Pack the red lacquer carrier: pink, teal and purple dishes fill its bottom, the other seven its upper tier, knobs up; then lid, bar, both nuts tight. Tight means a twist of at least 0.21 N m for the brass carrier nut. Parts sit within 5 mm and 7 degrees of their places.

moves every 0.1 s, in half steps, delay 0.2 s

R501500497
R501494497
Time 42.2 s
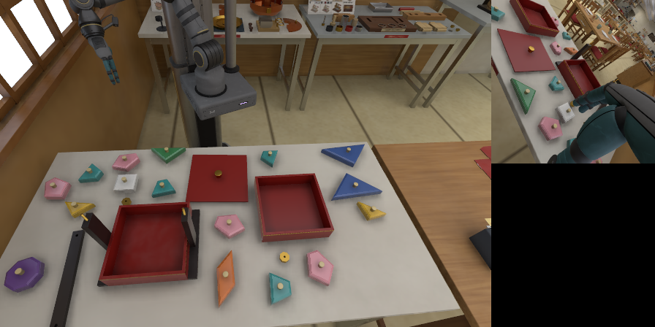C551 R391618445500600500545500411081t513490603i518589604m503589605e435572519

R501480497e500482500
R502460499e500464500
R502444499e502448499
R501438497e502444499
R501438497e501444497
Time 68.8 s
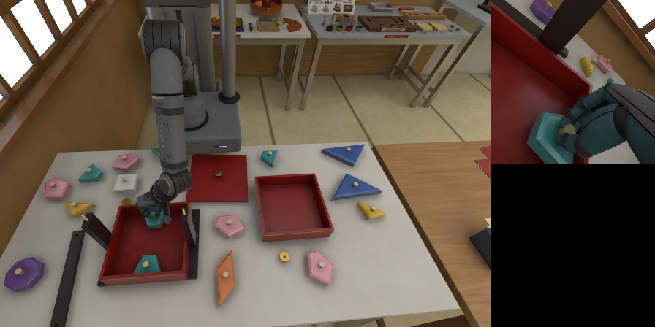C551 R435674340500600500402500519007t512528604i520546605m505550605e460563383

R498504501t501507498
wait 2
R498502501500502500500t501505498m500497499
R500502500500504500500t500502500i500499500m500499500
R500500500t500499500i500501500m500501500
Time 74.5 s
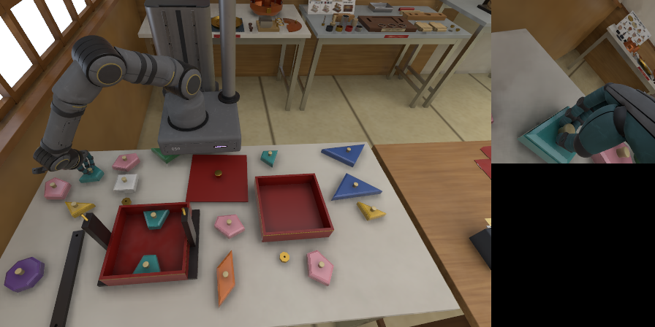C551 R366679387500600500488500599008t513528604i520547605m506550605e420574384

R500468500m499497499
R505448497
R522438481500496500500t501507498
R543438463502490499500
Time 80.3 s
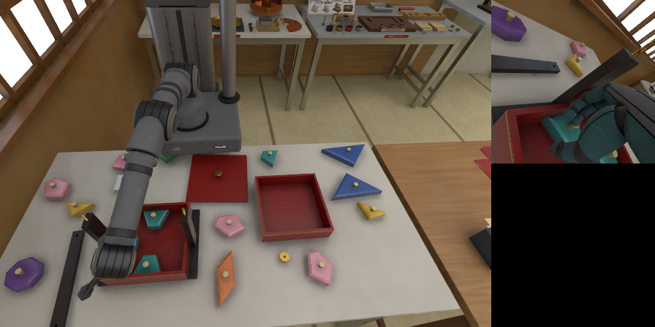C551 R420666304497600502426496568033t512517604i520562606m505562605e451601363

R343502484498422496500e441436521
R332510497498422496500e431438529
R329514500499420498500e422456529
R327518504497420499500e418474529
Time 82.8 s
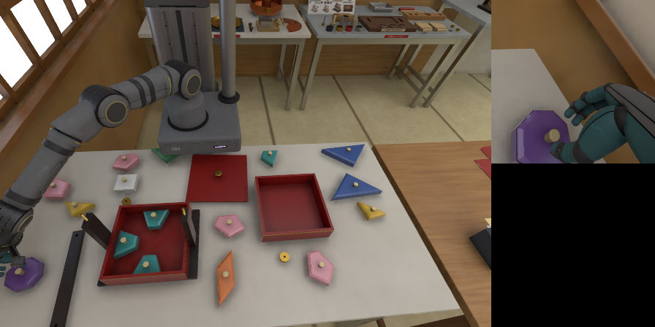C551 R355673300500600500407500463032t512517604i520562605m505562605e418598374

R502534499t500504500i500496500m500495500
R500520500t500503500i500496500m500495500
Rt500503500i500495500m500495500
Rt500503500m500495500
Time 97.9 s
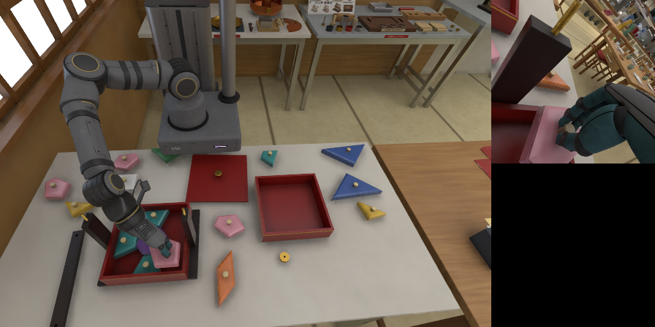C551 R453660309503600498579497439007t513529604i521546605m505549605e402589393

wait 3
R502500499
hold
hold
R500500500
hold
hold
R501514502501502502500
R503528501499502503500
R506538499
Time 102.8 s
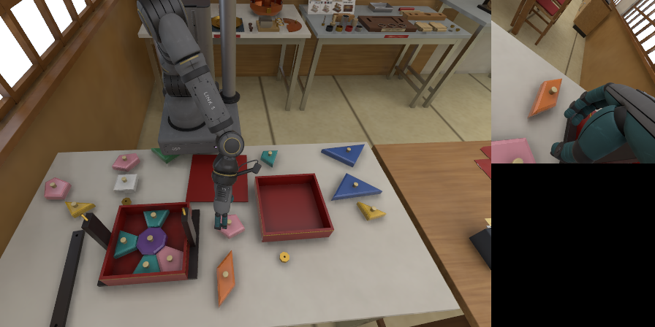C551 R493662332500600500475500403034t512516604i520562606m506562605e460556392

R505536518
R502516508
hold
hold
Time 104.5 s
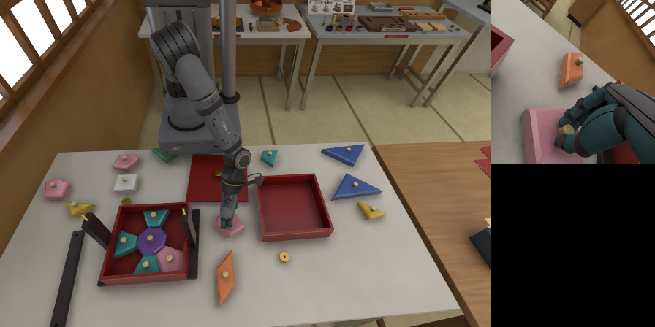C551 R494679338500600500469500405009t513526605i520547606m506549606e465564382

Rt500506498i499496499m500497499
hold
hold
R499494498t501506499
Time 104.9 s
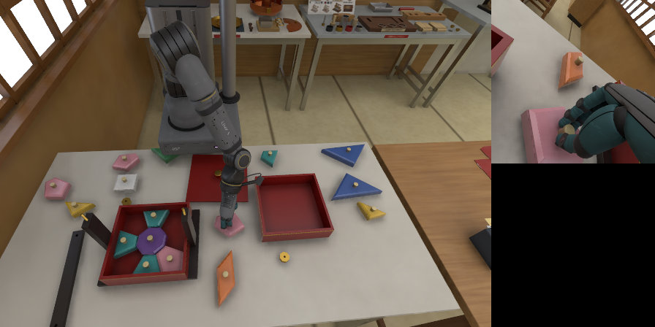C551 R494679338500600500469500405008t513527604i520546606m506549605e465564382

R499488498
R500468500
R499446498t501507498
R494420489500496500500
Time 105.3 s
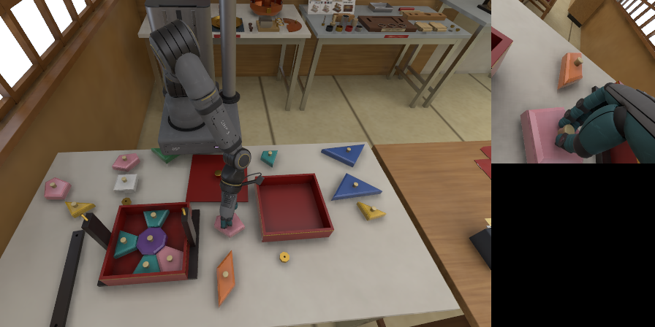C551 R494677338500600500469500405008t513527605i520546606m506549605e465563383

R491402475502490499500i499496498
R483380457500482500500t501508498i499495498m499496498
R480364443500474500500
R477352433500470500500i499496499
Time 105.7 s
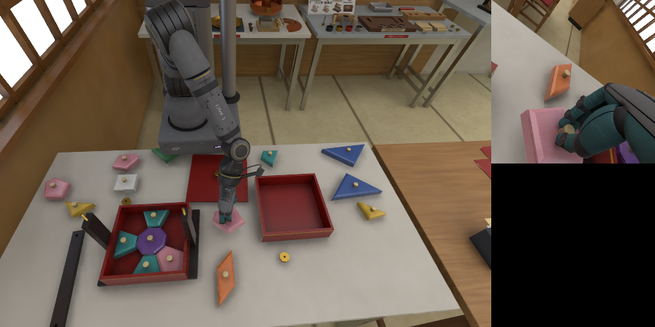C551 R493665336500600500472500404007t513527604i520545606m506549605e462557390

R472348429500468500500
R462352427497462499500
R447360429497454499500
R426384440497448499500
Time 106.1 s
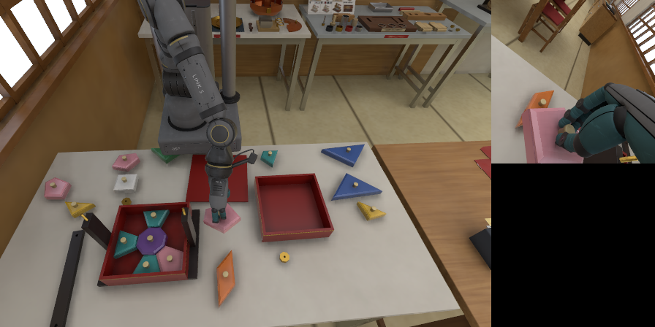C551 R489639324500600500491500400007t513528604i520545606m505549605e455549406

R410408452498444501500e450496521
R393432467497440499500e437500514
R380454489497438499500e423506513
R370472508496436497500e407512517
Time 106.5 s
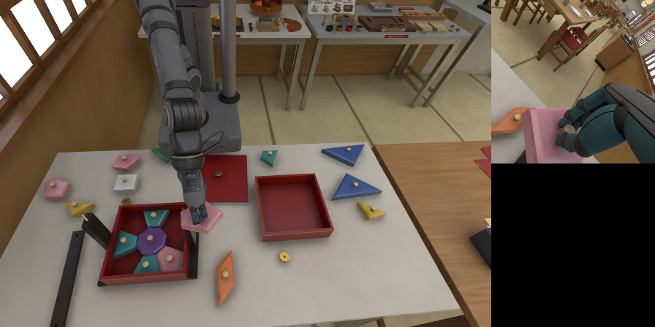C551 R476622315500600500520500402007t513528604i520545606m505549605e448547411

R374498533496440497500e400518525
R389528552496448497500e396524532
R419572565497458499500
R449608569497466499500
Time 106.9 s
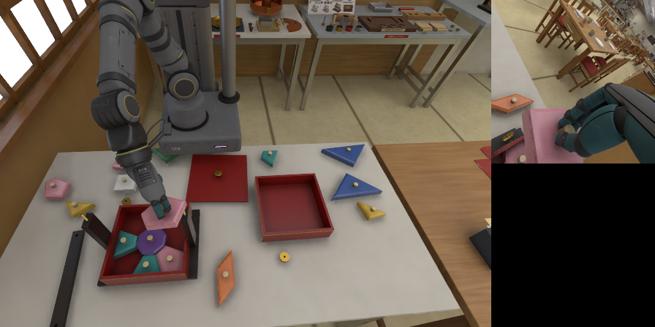C551 R456621319501600498552498414007t513528604i520545606m505549605e433550414

R475634571500474500500
R491644567500478500500
R501636561500482500500
R507620551500484500500t499508498
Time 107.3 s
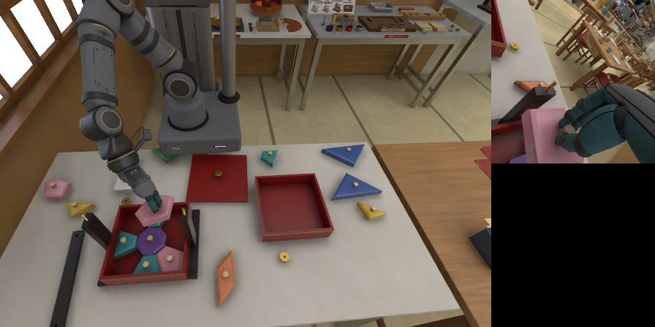C551 R449641330502600497565497424007t513528604i520545606m505549605e418556416

R510592540500488500500
R510566526
R507536517
R504516507501498502500
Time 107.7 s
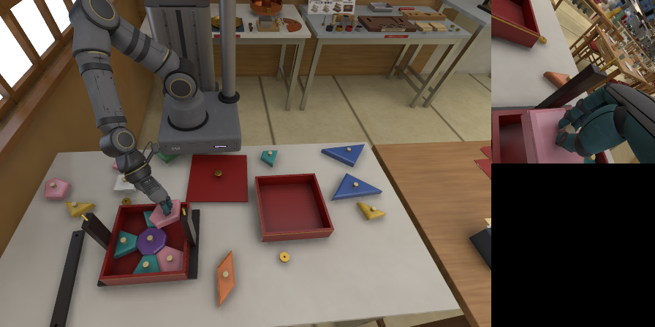C551 R450658337502600497571496430006t512528605i520545606m505549605e410563413

R501504502
hold
hold
R501504502499506498500
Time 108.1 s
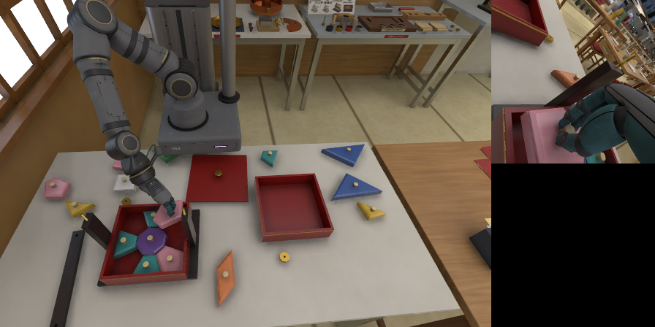C551 R451660338502600497572497430006t512528605i520545606m505549605e410564412

R504510503496512497500
R504516503496512497500
R503524501
R504530503
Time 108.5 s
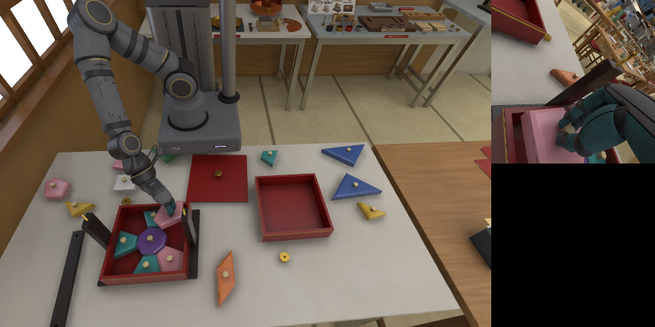C551 R451662338503600496568495427006t512528605i520545606m505549605e409564412

R506534506
R506534506
R505536504
R501538502
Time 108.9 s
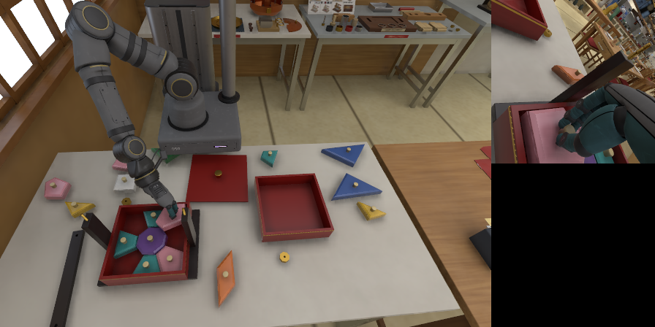C551 R452666339503600496567495426006t512528605i520545606m505549605e408567410

R500540500
R500536500
R500530500
R500520500
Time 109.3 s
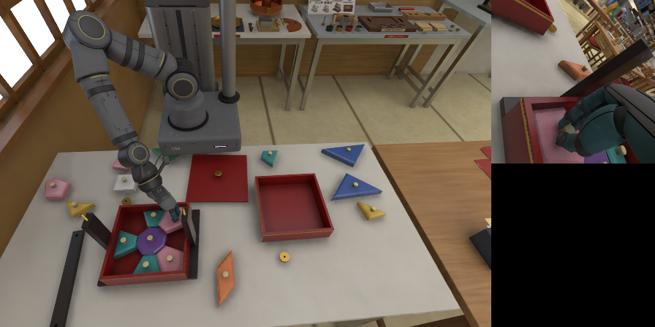C551 R452674339503600496567495426006t512528605i520545606m505549605e405572406

R500512500
hold
hold
hold
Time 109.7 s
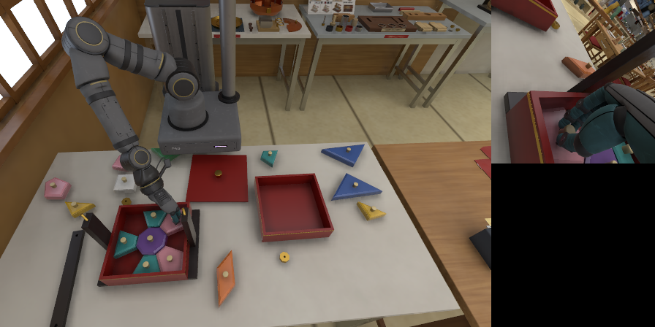C551 R452676340503600496567495426006t512528604i520545606m505549605e404573405

R499500498
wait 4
Rt501507497i500497499
hold
hold
R500502500500502500500t501505499i499498499m500497499
R502502499500504500500t500502500i499500500m500499500
Rt500499500i500501500m500501500
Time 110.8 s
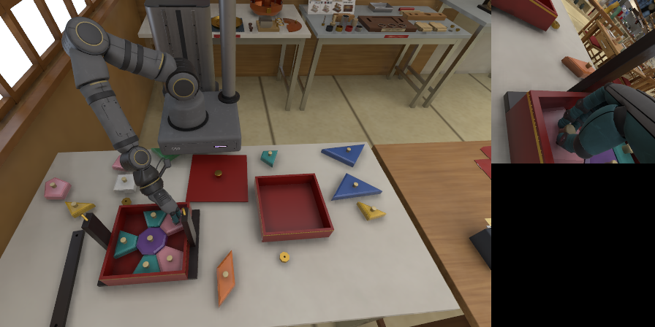C551 R452676339503600496567495426006t513528604i521544605m505549605e404573405

R500496500500504500500t500498500i500502500m500502500
R501478502t500498500i500502500m500502500
R505456504500498500500t500497500i500503500m500503500
R516430516500484500500t500494500i500509500m500506500
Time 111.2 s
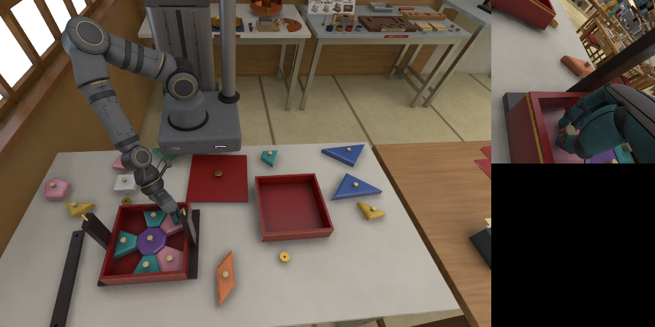C551 R452675339503600496565495425011t512526604i520546606m505551606e405572405

R532412530500472500500t500489500i500516499m500511499
R560398526500466500500t500492501i500514500m500509500
R589392513502468499500t500496500i500508500
R613400486
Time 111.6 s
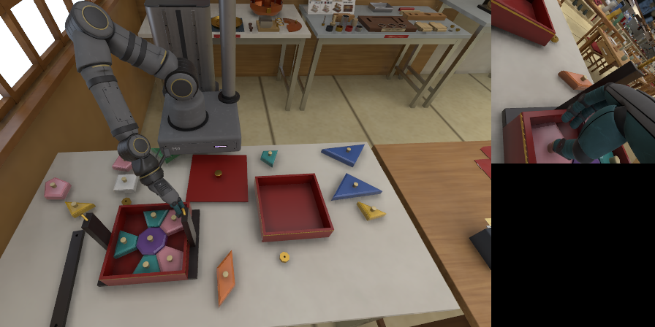C551 R457662343503600495574495433031t512517604i520560605m505561605e409565413

R626410463502492499500
R632416446502506499500
R633418439502516499500
R633414439500522500500
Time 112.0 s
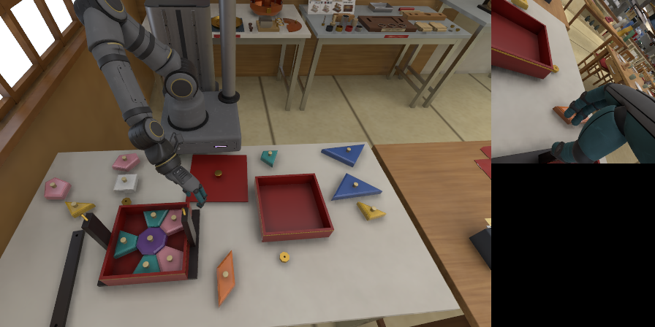C551 R473648340503600497579496439033t512517604i520562605m505562606e417558412

R630408447500526500500
R632404462500532500500
R633406480500538500500
R630430508500544500500
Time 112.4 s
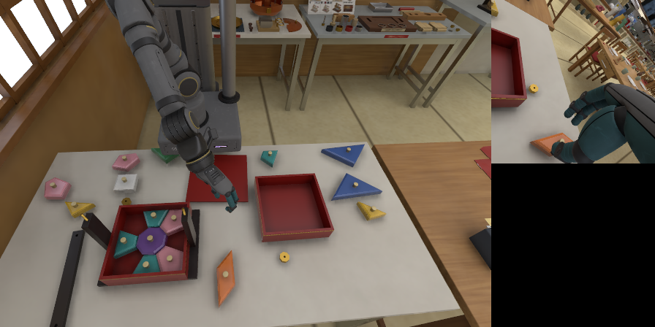C551 R497632330501600498569498428033t512517604i520562605m505562606e443549408

R624460535499550498500
R608506568499552498500
R593542595499552498500
R570568615499546498500
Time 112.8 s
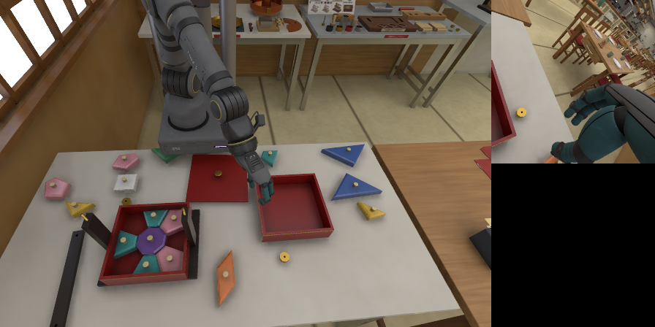C551 R515624332500600499551499414033t512517604i520562605m505562606e455547411

R549582626499538498500
R530586634499530498500
R519588638502524499500
R513586639502522499500
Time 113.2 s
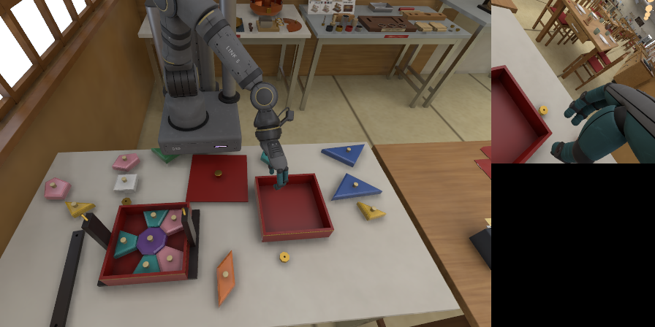C551 R527637354500600499526499403033t512517604i520562605m505562606e463547414

R511586640502522499500
R512584642502524499500
R513582644502524499500e571532459
R512580642502524499500
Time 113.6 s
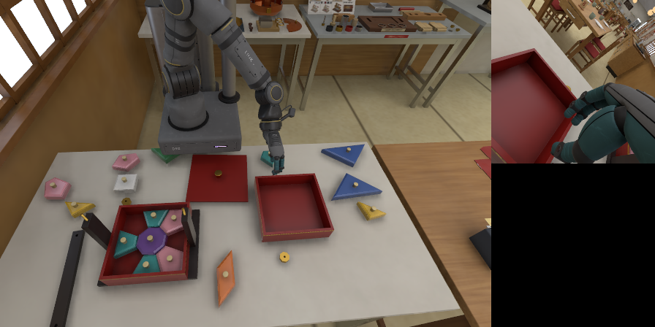C551 R529650374500600499515499401033t512517604i520562605m505562606e467548414

R511578640502522499500
R508572628502520499500
R506564611502516499500
R505550584500512500500
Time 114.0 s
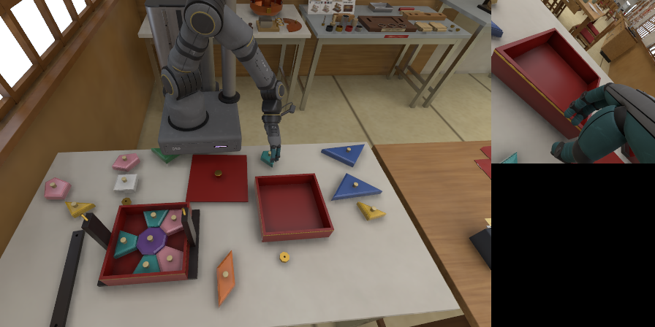C551 R531665400500600500501500400033t512517604i520562605m505562606e484556407

R503536560500510500500
R500520534
hold
hold
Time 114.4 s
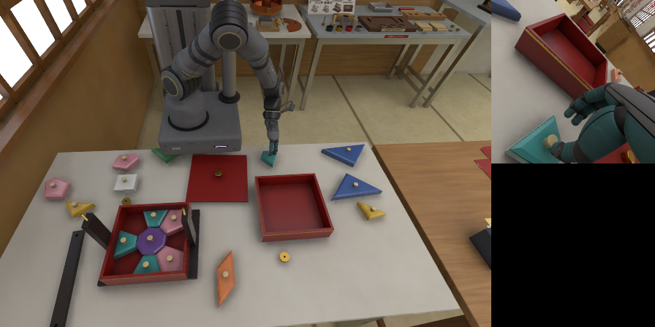C551 R532672412500600499495499400033t512517604i520562605m505562606e494563408

hold
hold
R496518497t500505500i500495500m500494500
R494536497
R494540497i500495500m500494500
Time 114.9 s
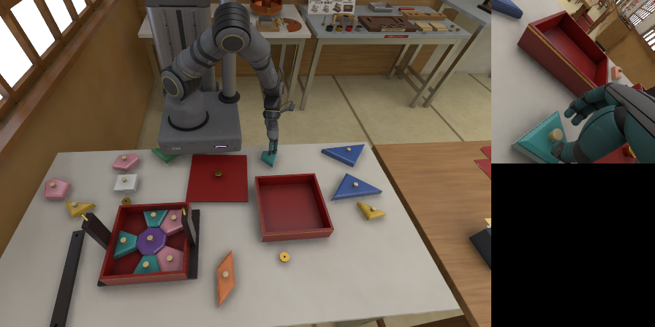C551 R532673413500600499494499400031t512517604i520561605m505561606e495564408

R496532497t500504500i499494500m500494500
R496520497502500499500i500495500m500494500
Rt500503501i500494500m500494500
Rt500503501i500494500m500494500
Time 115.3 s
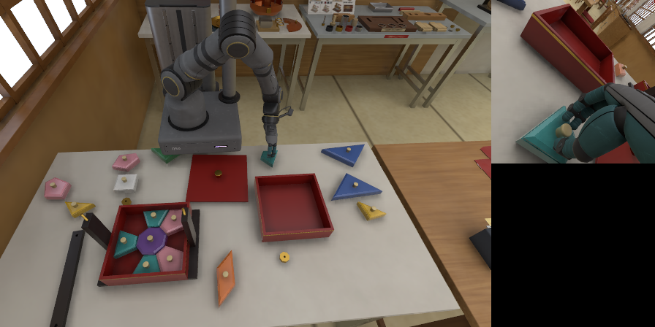C551 R532678412500600499494499400020t512522604i520555606m505554606e498567407

Rt500504500i500494500m500494500
Rt500507500i500494500m500494500
Rt500507499i500494499m500494499
Rt500504499i499498499m500498499
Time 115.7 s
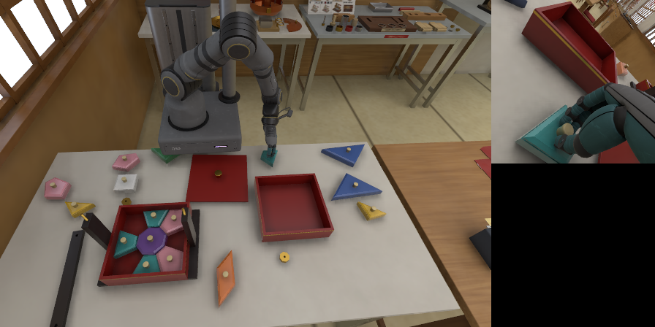C551 R532679412500600500494500400009t512526605i521548606m505547606e499568407

Rt501508497i498497498m500497497
Rt501510496i498496498m500496497
R499498498t501510497
hold
hold
